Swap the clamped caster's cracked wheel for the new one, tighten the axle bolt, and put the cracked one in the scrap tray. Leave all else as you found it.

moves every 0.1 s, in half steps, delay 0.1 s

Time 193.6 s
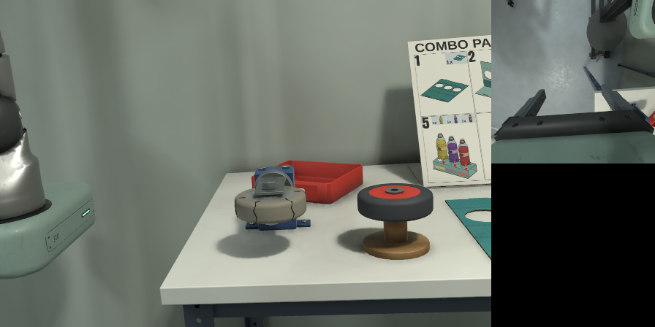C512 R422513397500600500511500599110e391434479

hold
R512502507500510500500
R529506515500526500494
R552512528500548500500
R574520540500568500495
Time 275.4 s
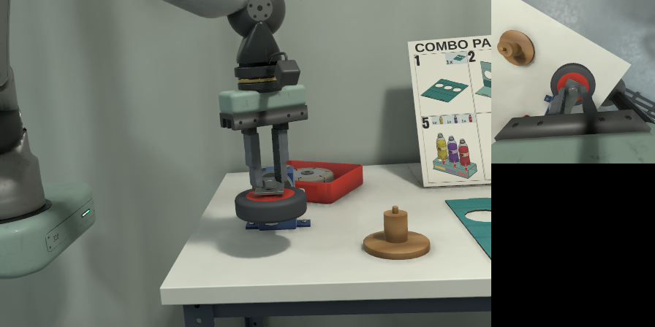C512 R502551443500600500410500457026e418459440

hold
R500500500500508500500
R500500500500548500500
R500500500500588500500
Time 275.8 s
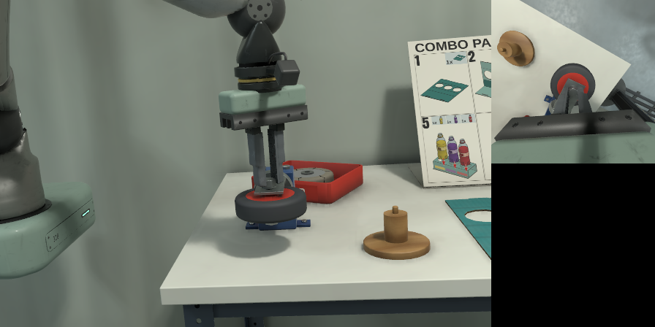C512 R502551443500600500409500459016e418459440

R500500500500606500500
R500500500500610500500
R500500500500610500500e508484531
R500500500500610500500
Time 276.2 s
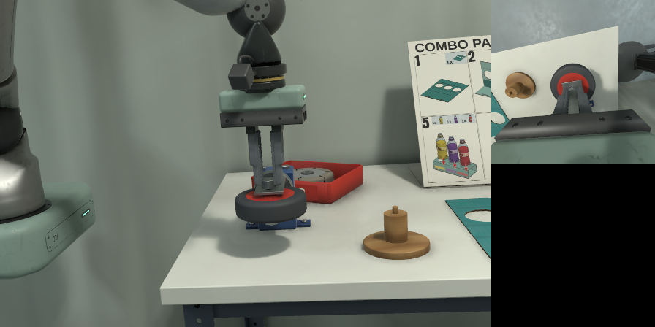C512 R502551443500600500405500531016e420454448

R500500500500610500500
R500500500500610500500
R500500500500610500500
R500500500500610500500
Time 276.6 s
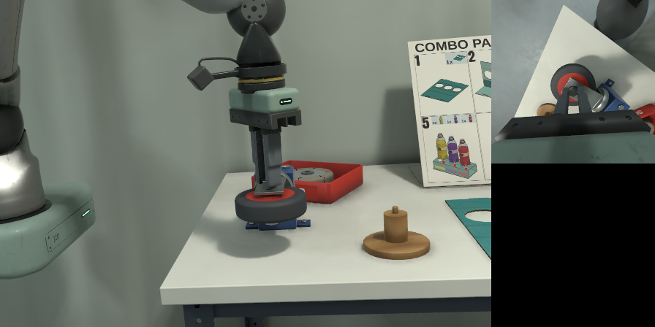C512 R502551443500600500460500591016e422451455

R500500500500610500500e508492523
R500500500500610500500
R500500500500610500500
R500500500500610500500
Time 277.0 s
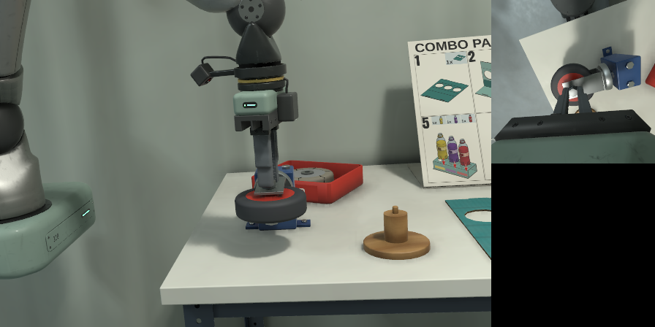C512 R502551443500600500541500591016e424449461

R500500500500610500500
R500500500500610500500
R500500500500610500500e509496521
R500500500500610500500
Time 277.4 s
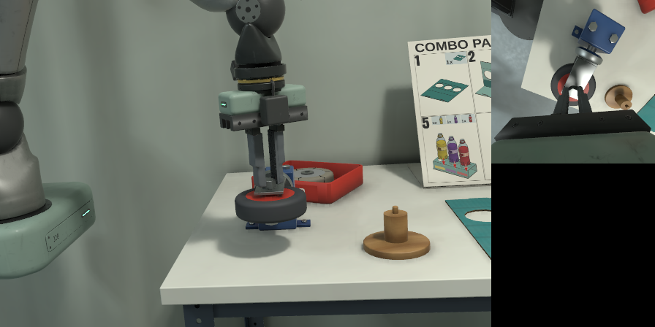C512 R502551443500600500595500531016e427448467

R500500500500610500500
R500500500500610500500
R500500500500610500500
R500500500500610500500e509500518
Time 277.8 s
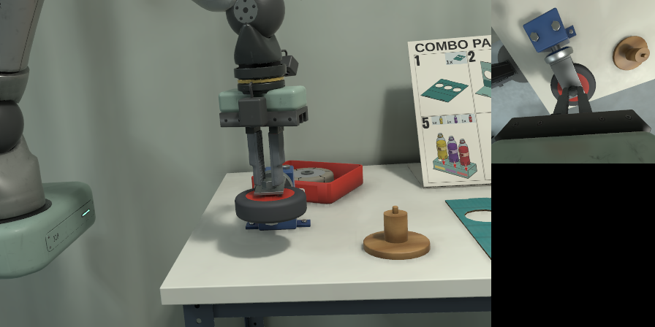C512 R502551443500600500587500450016e429447472

R500500500500610500500
R500500500500604500500
R500500500500564500500
R500500500500522500500
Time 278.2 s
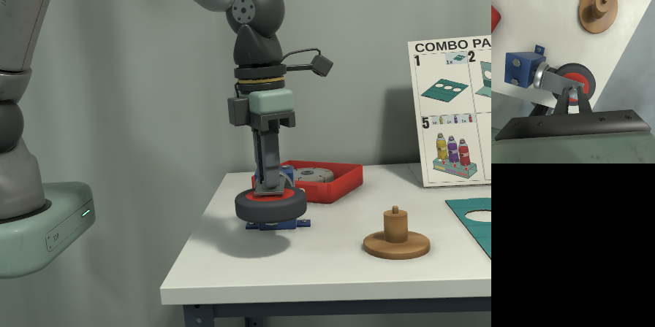C512 R502551443500600500523500403016e431447477

hold
hold
R500500500500500500512
hold
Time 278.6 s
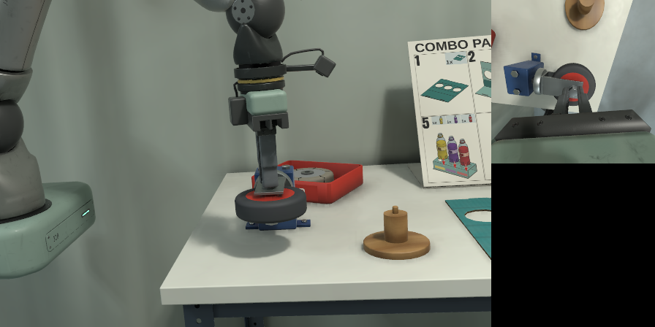C512 R502551443500600500513500401016e431447477

hold
hold
R500500500500492500500
R500500500500452500500
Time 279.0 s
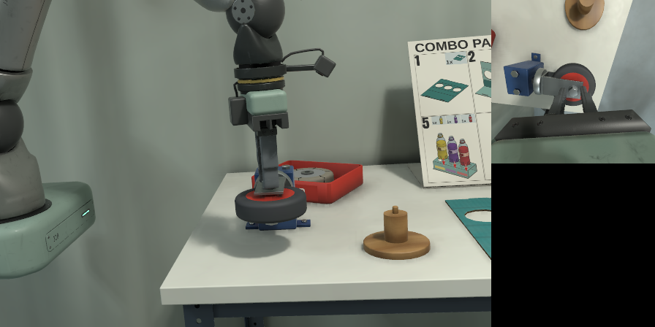C512 R502551443500600500513500401028e431447477

R500500500500412500500
R500500500500394500500e488502474
R500500500500390500500
R500500500500390500500
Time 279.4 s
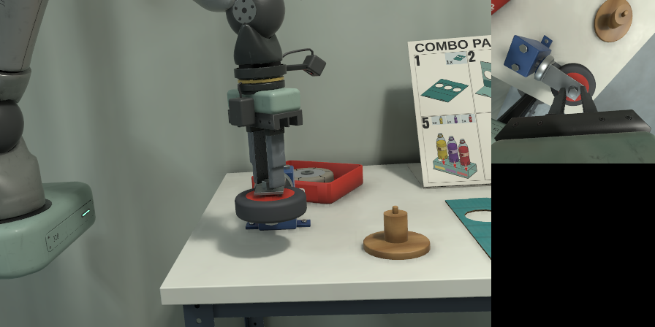C512 R502551443500600500563500422028e430447474

R500500500500390500500
R500500500500390500500
R500500500500390500500e488504472
R500500500500390500500
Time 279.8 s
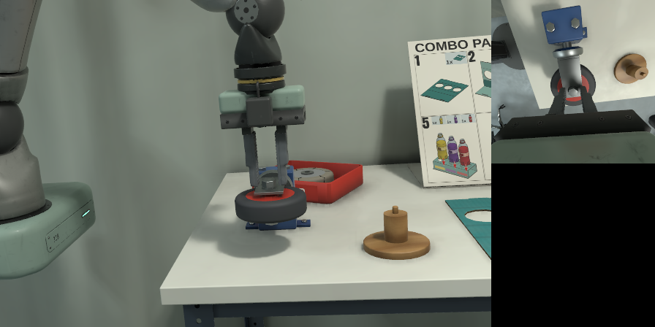C512 R502551443500600500600500495028e427447469

R500500500500390500500
R501500502500390500500
R500500500500390500500
R499500498500390500500e489508469
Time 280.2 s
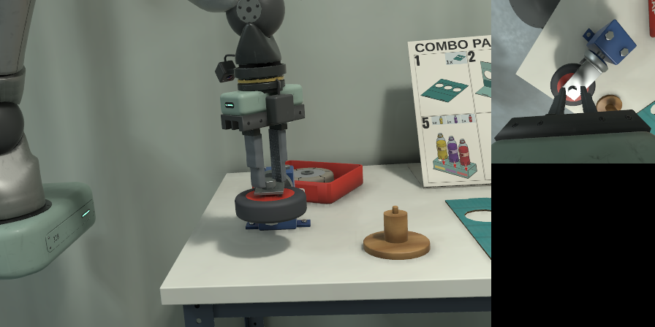C512 R502551444500600500571500571028e425448464

R500500500500390500500
R500500500500390500500
R500500500500390500500
R500500500500390500500
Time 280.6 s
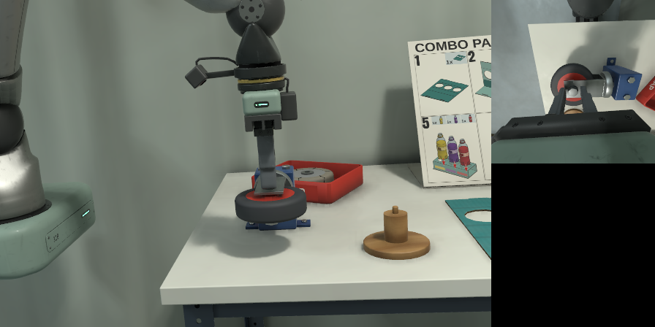C512 R502551443500600500494500600028e423450457

R500502500500390500500e488514464
R500502500500390500500
R500500500500390500500
R501500502500390500500
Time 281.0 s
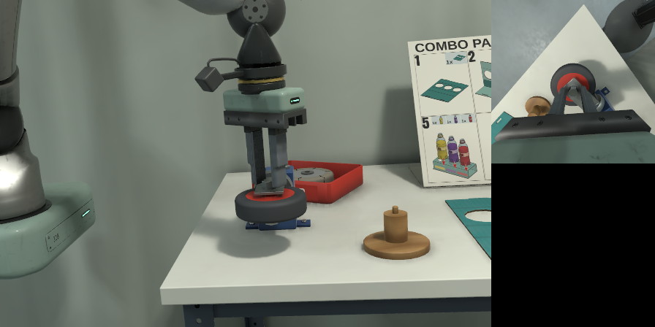C512 R502551443500600500422500563028e421453450

R500500500500390500500e486520461
R499500498500390500500
R500500500500394500500
R501500502500414500500
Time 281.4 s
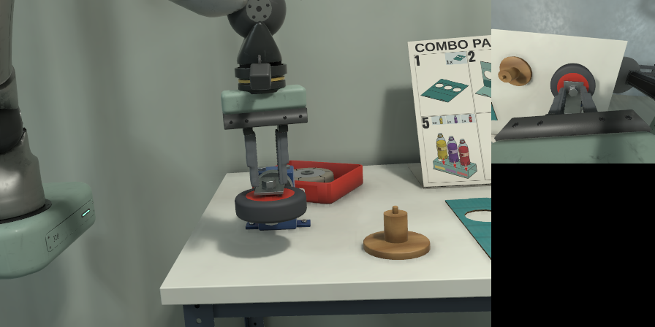C512 R502551443500600500401500484028e419457442

R500500500500438500500
R498500501500466500500
hold
hold
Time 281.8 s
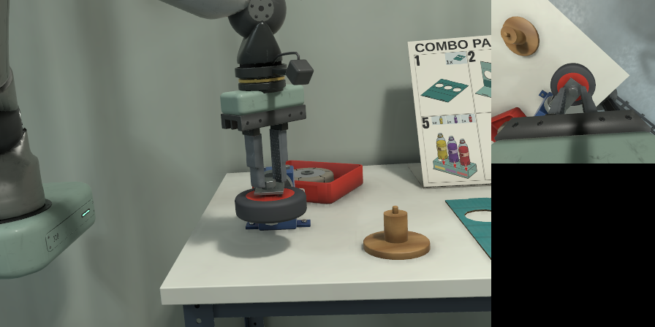C512 R502551443500600500421500439028e418460438

R500502500502500499472
hold
R500500500
hold
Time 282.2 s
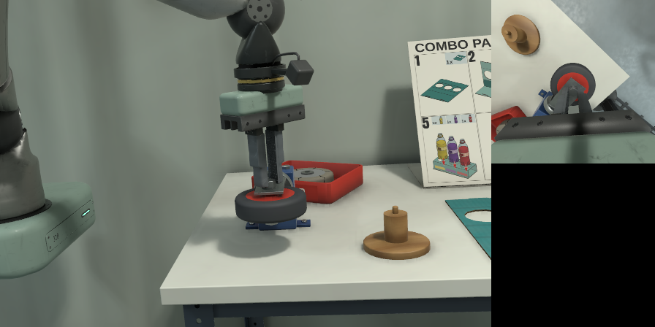C512 R502551443500600500421500439016e417460438

R500500500500508500500
R500500500500546500500e505492511
R500500500500584500500
R500500500500600500500
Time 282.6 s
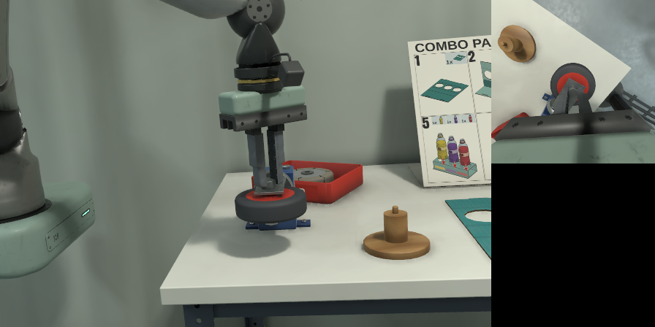C512 R502551443500600500409500459016e418459439

R500500500500604500500
R500500500500604500500
R500500500500604500500e510486529
R500500500500604500500
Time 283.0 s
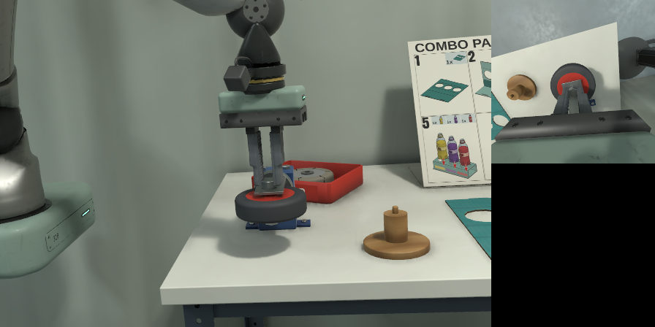C512 R502551443500600500407500536016e420454447

R500500500500604500500
R500500500501606502500
R500500500501604502500
R500500500500604500500
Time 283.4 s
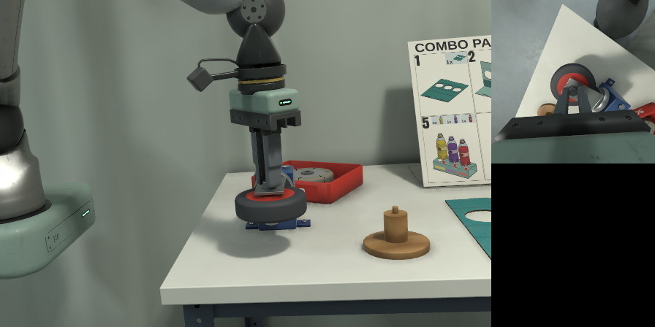C512 R502551443500600500460500592016e422451454

R500500500500604500500e509492525
R500500500500604500500
R500500500500604500500
R500500500501604502500
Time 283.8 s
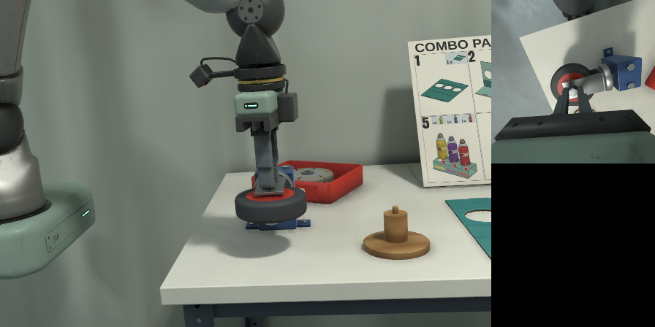C512 R502551443500600500537500593016e424449460

R500500500500606500500
R500500500500606500500e508496519
R500500500500604500500
R500500500500604500500
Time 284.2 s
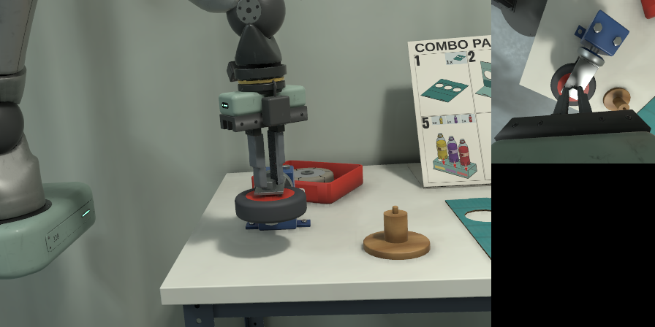C512 R502551443500600500593500538016e426448466

R501500502500604500500
R501500502500604500500
R501500502500604500500
R500500500500604500500
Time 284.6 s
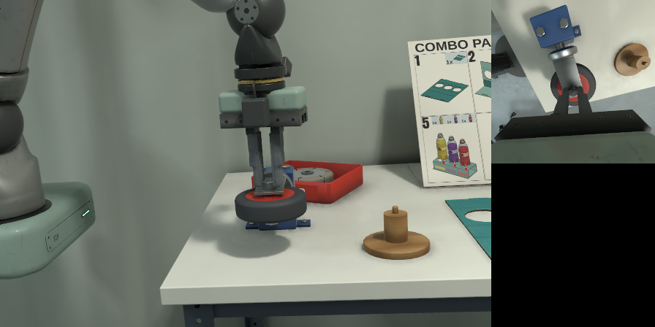C512 R502551443500600500592500461016e428447471

R501500502500604500500e508500516
R501500502500604500500
R501500502500600500500
R501500502500580500500
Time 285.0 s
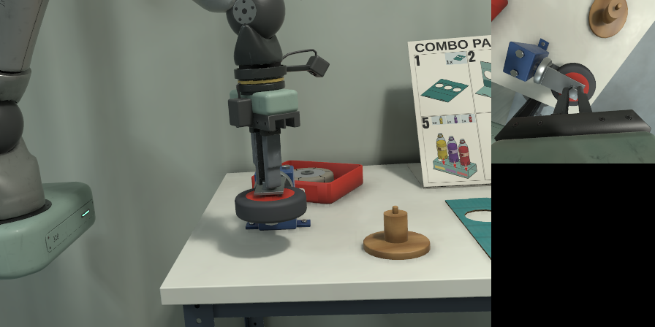C512 R502551443500600500537500407016e430447475

R500500500500556500500
R500500500500532500500
hold
R500500500500504500500
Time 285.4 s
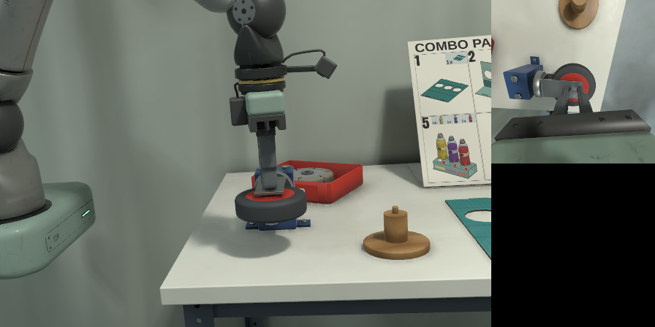C512 R502551443500600500504500400017e432447478

hold
R500500500500504500513
hold
hold
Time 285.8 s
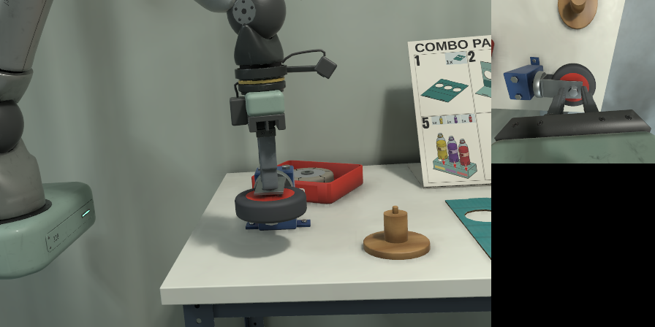C512 R502551443500600500503500400030e432447478

R500500500500500500500
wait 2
R499472498500500500503
R500444500500500500535
R498430501
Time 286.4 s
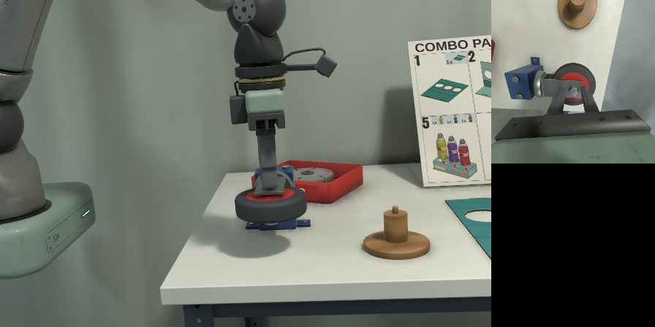C512 R502549443500600500503500400033e431447478

R500426500500500500533
R500424500
R500428500500500500515
R500444500
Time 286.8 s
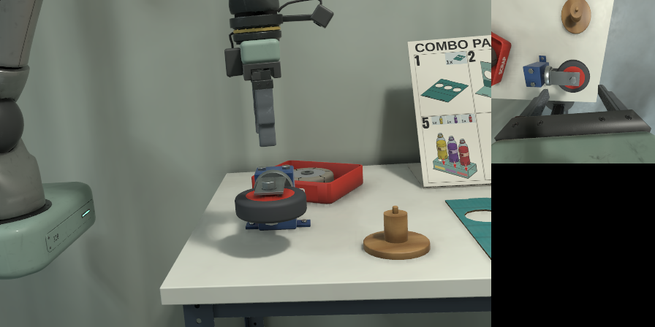C512 R502533443500600500503500400096e425443481

R500462500
R500482500
hold
hold
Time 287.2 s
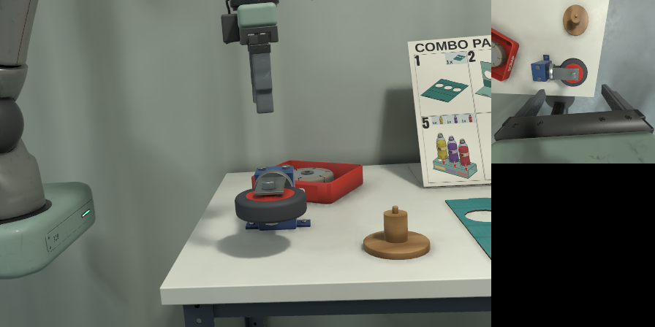C512 R502524443500600500503500400110e423442482

hold
hold
hold
hold
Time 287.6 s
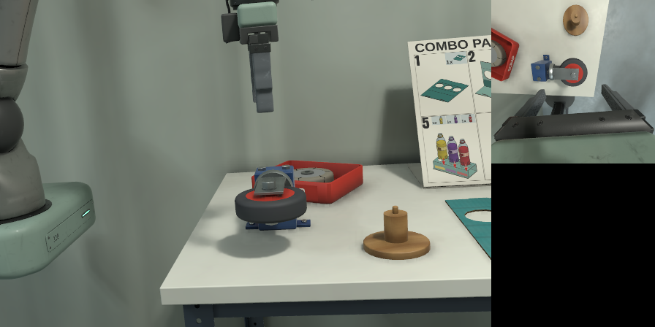C512 R502524443500600500503500400110e423442482

hold
hold
hold
hold
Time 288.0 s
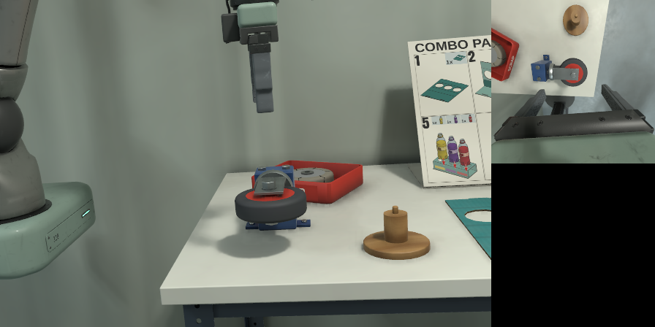C512 R502524443500600500503500400110e423442482

done
